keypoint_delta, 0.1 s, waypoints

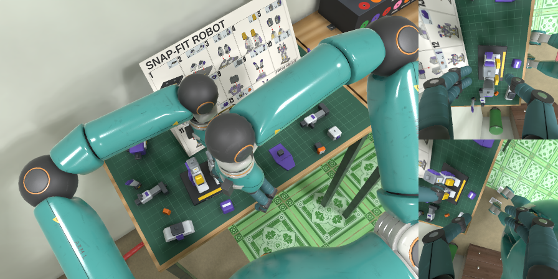R -11 683 243, 6 100 0, 85 -5 -52, 59, tips 0 -39 145, 12 37 146, -12 37 147. L -87 744 376, -3 100 4, 41 4 -91, 58, tips 0 38 145, 12 -37 147, -12 -37 147. Base. Camera 898, -11 88 47, 99 12 0

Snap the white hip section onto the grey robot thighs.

R414560493511500520475502468t500500500i500500500m500500500 L426480531532499507472500486t500504500i500495500m500495500 B500500500
